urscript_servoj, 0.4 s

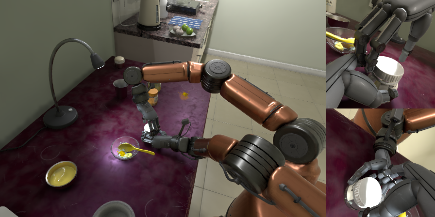R joints 56 64 64 61 -45 103 -125, 449 -392 59, 2 -1 -100, -58 82 -2, 65, tips 12 0 104, 18 78 106, 3 78 105, -12 76 101. L joints -47 89 13 76 34 -57 36, 439 -399 18, 33 -86 -38, -93 -36 1, 47, tips 16 -17 104, 20 -77 107, 6 -78 105, -9 -36 47. Torso joints 8. Camera 480 165 634, -10 -76 -65, -99 7 8
servoj([0.9793, 1.1090, 1.1251, 1.0673, -0.7868, 1.7981, -2.1754]) # right
rq_move(49) # right
set_thumb([0.012, 0.000, 0.104]) # right
set_index([0.018, 0.078, 0.106]) # right
set_middle([0.003, 0.078, 0.105]) # right
set_ring([-0.012, 0.076, 0.101]) # right
servoj([-0.8141, 1.5516, 0.2234, 1.3336, 0.5859, -0.9868, 0.6266]) # left
rq_move(105) # left
set_thumb([0.016, -0.017, 0.104]) # left
set_index([0.020, -0.077, 0.107]) # left
set_middle([0.006, -0.078, 0.105]) # left
set_ring([-0.009, -0.036, 0.047]) # left
set_torso([0.008])

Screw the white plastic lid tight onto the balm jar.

servoj([0.8159, 1.0926, 0.9355, 1.0360, -0.9184, 1.9260, -2.6730]) # right
rq_move(48) # right
set_thumb([0.013, 0.000, 0.104]) # right
set_index([0.018, 0.079, 0.106]) # right
set_middle([0.004, 0.078, 0.105]) # right
set_ring([-0.010, 0.081, 0.103]) # right
servoj([-0.8073, 1.5474, 0.2218, 1.3288, 0.5837, -0.9628, 0.6179]) # left
rq_move(151) # left
set_thumb([0.018, -0.058, 0.085]) # left
set_index([0.017, -0.058, 0.107]) # left
set_middle([0.005, -0.049, 0.098]) # left
